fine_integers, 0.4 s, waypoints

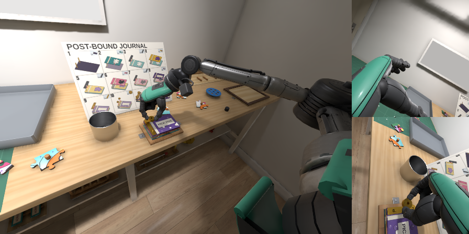R 503 -241 112, -1 0 -100, 57 82 0, 7, tips 15 32 124, 15 63 125, 6 44 63, -10 42 56, -22 41 51. L 363 393 286, 69 -71 -14, -69 -60 -41, 96, tips 15 12 123, 21 -106 124, 4 -106 125, -13 -107 122, -28 -104 102. Base. Head -37 29. Camera 180 -55 440, 56 -52 -64, -58 -80 15
50338,-24067,11223,-9407,-29870,-4,708,1534,3164,12381,1524,6304,12487,638,4440,6336,-1041,4193,5625,-2201,4146,5094,36314,39287,28636,18088,-12656,18839,9600,1504,1197,12309,2111,-10565,12424,398,-10618,12530,-1255,-10691,12154,-2812,-10438,10221,0,0,0,-6401,5084

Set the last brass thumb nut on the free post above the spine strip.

49799,-24736,7933,-9349,-29819,70,0,1612,4265,12065,1730,5270,12157,636,4447,6336,-1062,4215,5611,-2140,4158,5152,36352,39315,28604,18099,-12646,18833,9600,1502,1195,12310,2112,-10562,12425,398,-10616,12531,-1257,-10692,12153,-2812,-10437,10222,5,5,0,-6396,5082
